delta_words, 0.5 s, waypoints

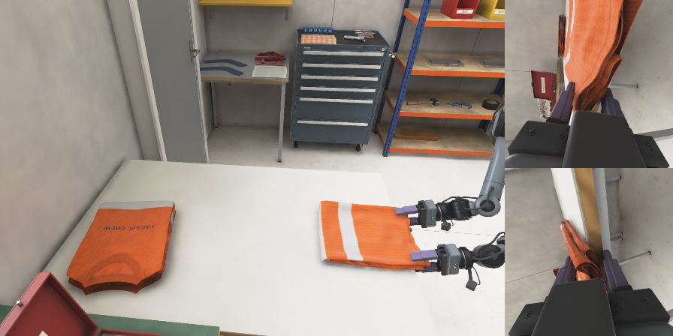R 541 864 889, -96 27 10, 27 96 -3, 46. L 519 865 683, -96 26 10, 26 96 -3, 45. Base. Camera 869, 0 58 81, 100 0 0

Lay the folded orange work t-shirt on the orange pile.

R right 4 up 4 tipaway 0 close 24 L right 4 up 4 near 2 tipaway 0 close 23 B500500500
